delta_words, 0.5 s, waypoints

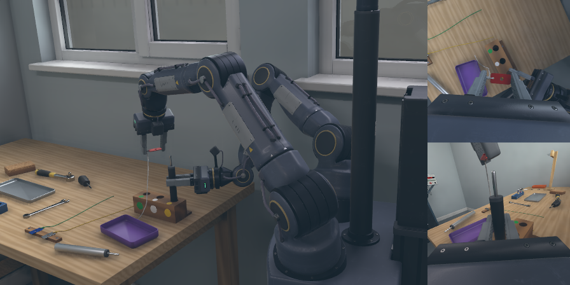R -167 575 1479, -100 0 -4, -4 0 100, 21. L -207 461 1466, -14 93 33, 93 0 38, 47. Camera 699, -2 30 96, 100 6 0

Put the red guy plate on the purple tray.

R right 0 tipaway 0 close 11 L left 58 down 79 near 38 ccw 9 close 10
